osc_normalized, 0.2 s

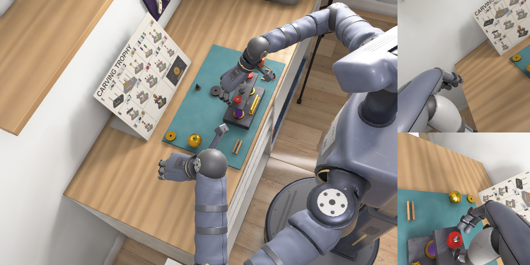R 476 -147 961, 0 2 -100, 64 77 2, 31, tips 13 23 125, 24 69 126, 6 69 125, -10 41 66, -22 39 60. L 451 240 1162, 0 0 -100, -100 0 0, 96, tips 15 12 123, 21 -106 124, 4 -106 125, -13 -107 122, -28 -104 102. Base. Camera 152 502 2114, 30 -36 -88, -90 -41 -13

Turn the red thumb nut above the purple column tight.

[-0.138, 0.033, 0.000, 0.000, 0.000, 0.000, 0.39, 0.000, 0.000, 0.000, 0.000, 0.000, 0.000, 0.000, 0.000, 0.000, 0.000, 0.000, 0.000, 0.000, 0.000, 0.000, 0.000, 0.000, 0.000, 0.000, 0.000, 0.000, -1.00, 0.000, 0.000, 0.000, 0.000, 0.000, 0.000, 0.000, 0.000, 0.000, 0.000, 0.000, 0.000, 0.000, 0.000, 0.000, 0.000, 0.000, 0.000]
